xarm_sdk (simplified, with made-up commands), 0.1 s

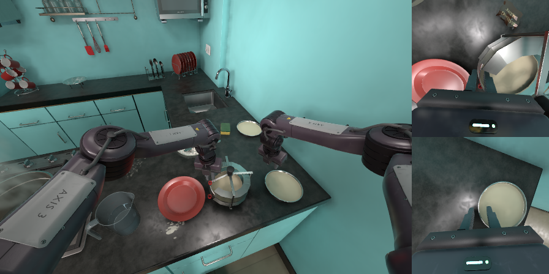R 582 -367 961, 11 -34 -93, -81 -57 11, 29. L 546 -63 940, -3 -11 -99, -33 -94 11, 16. Base. Head -5 41. Camera 143 -10 1553, 74 -6 -67, -8 -100 0
right.set_servo_cartesian([582.2, -367.0, 960.7, 173.2, -20.0, -52.4])
right.set_gripper_position(223)
left.set_servo_cartesian([546.0, -63.4, 939.7, 173.5, -0.1, -19.1])
left.set_gripper_position(120)
base.move(0.0, 0.0, 0.0)
head.move(-4.7, 41.4)

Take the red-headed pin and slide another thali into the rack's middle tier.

right.set_servo_cartesian([582.1, -369.6, 951.3, 172.8, -20.0, -54.4])
right.set_gripper_position(200)
left.set_servo_cartesian([553.2, -42.8, 966.7, 173.6, -0.4, -18.9])
head.move(-4.8, 41.4)
